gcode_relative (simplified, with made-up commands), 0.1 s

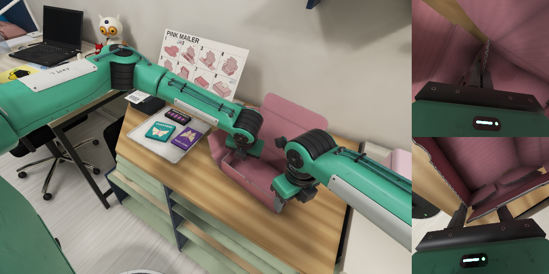R 561 -170 65, 7 -6 -100, 91 -41 9, 59. L 654 27 17, 31 10 -95, 25 -97 -2, 2. Base. Camera 201 -178 575, 55 46 -70, 65 -76 1

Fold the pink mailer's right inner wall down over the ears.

T1 G91 G1 X0.2 Y-0.1 Z-0.3
T2 G91 G1 X0.0 Y0.0 Z0.0 A0.0 B0.0 C0.0 S0.0
